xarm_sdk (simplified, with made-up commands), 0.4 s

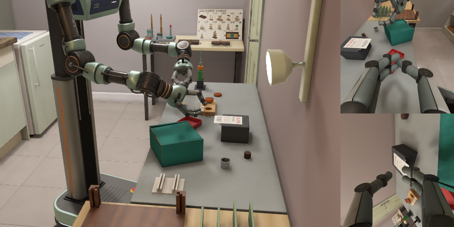R 642 -166 960, 67 54 -50, -48 -20 -86, 20, tips 0 -19 145, 12 18 147, -12 18 146. L 475 41 962, 29 -83 -47, -95 -30 -6, 0, tips 0 6 144, 12 -2 146, -12 -2 146. Base. Camera 1103 -1447 1521, -38 83 -40, 91 41 -1
right.set_servo_cartesian([641.8, -166.0, 960.3, -120.4, 7.0, -55.2])
right.set_gripper_position(136)
right.move_thumb(0.0, -19.4, 145.5)
right.move_index(11.5, 17.9, 146.9)
right.move_middle(-11.5, 17.9, 146.5)
left.set_servo_cartesian([475.0, 40.6, 961.5, -173.3, -61.9, -78.2])
left.set_gripper_position(0)
left.move_thumb(0.0, 6.4, 144.3)
left.move_index(11.5, -2.5, 146.2)
left.move_middle(-11.5, -2.4, 146.3)
base.move(0.0, 0.0, 0.0)

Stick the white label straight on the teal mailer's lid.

right.set_servo_cartesian([642.2, -167.3, 959.8, -120.3, 7.1, -55.1])
right.set_gripper_position(139)
right.move_thumb(0.0, -19.3, 145.5)
right.move_index(11.5, 18.0, 146.8)
right.move_middle(-11.5, 18.0, 146.4)
left.set_servo_cartesian([475.4, 39.2, 961.4, -173.2, -61.7, -78.2])
left.set_gripper_position(1)
left.move_thumb(0.0, 5.8, 144.2)
left.move_index(11.5, -1.7, 145.9)
left.move_middle(-11.5, -2.1, 145.9)
base.move(5.8, 96.5, -4.7)
